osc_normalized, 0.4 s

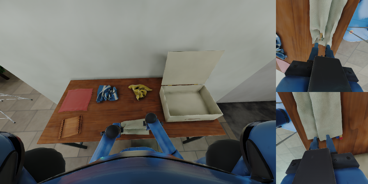R 337 -97 46, 7 0 -100, 100 1 7, 29. L 310 138 88, 31 0 -95, -95 0 -31, 26. Base. Camera 105 -3 858, 60 -3 -80, -4 -100 0

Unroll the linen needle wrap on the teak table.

[0.001, 0.001, -0.010, 0.001, 0.006, 0.000, 0.39, -0.003, 0.001, 0.003, 0.000, 0.000, 0.000, 0.44, 0.000, 0.000, 0.000]
